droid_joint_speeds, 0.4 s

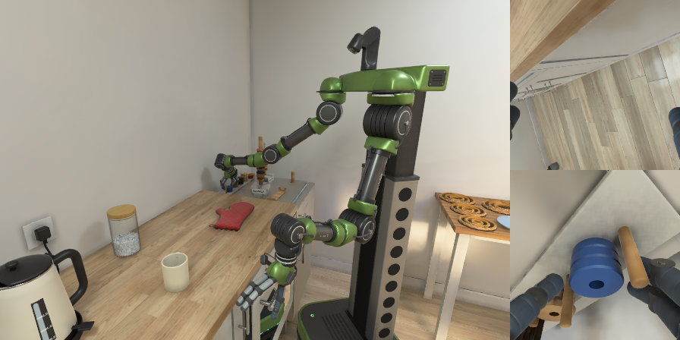R joints 33 46 38 -43 -99 -37, 561 -672 898, 8 -40 -91, 98 20 0, 55, tips 0 -37 145, 12 36 147, -12 36 146. L joints 26 14 99 0 -110 0, 583 463 936, 61 29 -74, -66 -32 -68, 126, tips 0 75 145, 12 -74 147, -12 -74 147. Torso joints 666. Base. Camera 704 1064 1513, -17 -94 -28, -98 18 -1

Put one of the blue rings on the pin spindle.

[0.00, 0.01, -0.02, 0.00, 0.01, 0.01, 0.72, 0.000, 0.021, -0.002, 0.000, -0.017, 0.000, 0.000, -0.020, 0.000, 0.00, 0.00, 0.00, 0.00, 0.00, 0.00, 0.00, 0.000, 0.000, 0.000, 0.000, 0.000, 0.000, 0.000, 0.000, 0.000, 0.000, 0.000, 0.000, 0.000]
